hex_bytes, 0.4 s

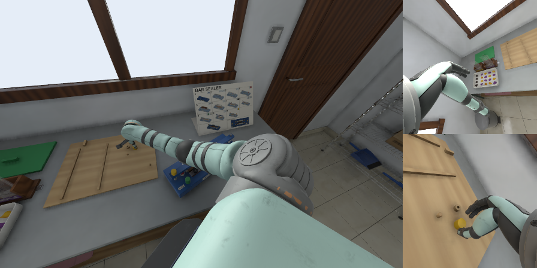R -357 602 484, 0 100 -1, -67 1 75, 35, tips 12 15 105, 20 63 105, 6 63 105. L -490 105 -114, 0 100 0, 79 0 -62, 81, tips 13 10 103, 18 -89 104, 3 -90 105. Base. Head -52 44. Camera 1449, 3 72 70, 100 -5 0

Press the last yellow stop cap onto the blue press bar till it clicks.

7F98058EE800800800903800800800800800800800800800800800800800800800000800800800800800800800800800800800800800800
